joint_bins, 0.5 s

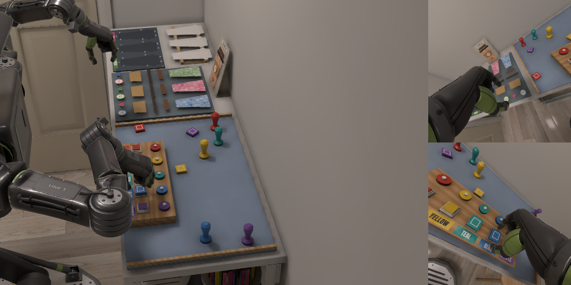R joints 88 32 -93 131 -129 94 -82, 393 -61 873, -2 0 -100, 100 1 -2, 27, tips 15 18 124, 15 75 126, 6 44 67, -10 40 59, -22 40 55. L joints 77 103 -47 134 90 -82 41, 323 384 1029, 0 -1 -100, -99 -13 0, 26, tips 15 -18 125, 15 -76 126, 6 -43 74, -10 -40 66, -22 -39 59. Torso joints 335. Base. Camera 368 -1354 2046, 14 77 -62, 98 -17 1

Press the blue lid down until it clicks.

125 129 132 130 145 129 129 70 128 128 128 128 128 128 128 127 132 128 127 130 129 127 132 128 128 128 128 128 128 128 70 128 128 128 128 128 128 128 128 128 128 128 128 128 128 128 128 128 128 128
